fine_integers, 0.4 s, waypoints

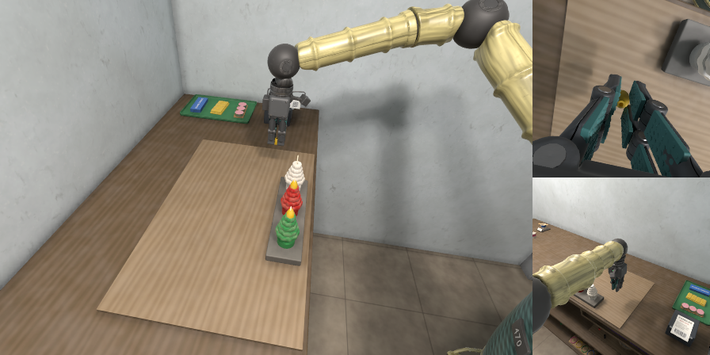R 798 -353 129, 1 0 -100, -28 96 -1, 13. Camera 519 374 607, 30 -71 -64, -90 -43 5
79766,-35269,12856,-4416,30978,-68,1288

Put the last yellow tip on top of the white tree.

73488,-29783,17534,-4426,31051,-7,732
